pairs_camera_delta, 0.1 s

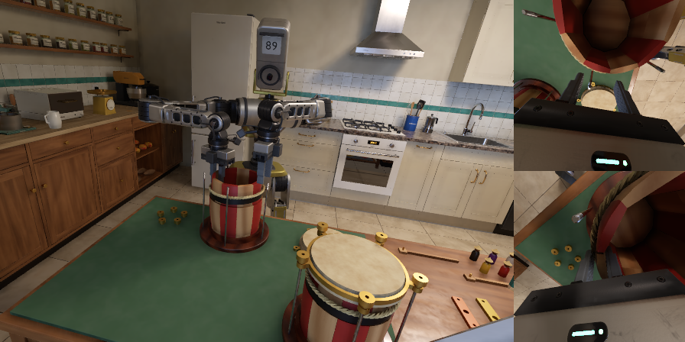R -140 34 956, -8 93 36, 86 24 -45, 21. L 24 17 866, -8 93 36, 38 -31 87, 56. Base. Camera 572, 8 -93 -36

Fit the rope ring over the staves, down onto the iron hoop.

R: position x=-1 y=+0 z=+1 rotation rx=+0.3 ry=-0.3 rz=+0.4 grip=-21 | L: position x=-3 y=+25 z=+10 rotation rx=-0.4 ry=+0.2 rz=+0.4 | base forward=+0 left=+0 turn_left=+0.0
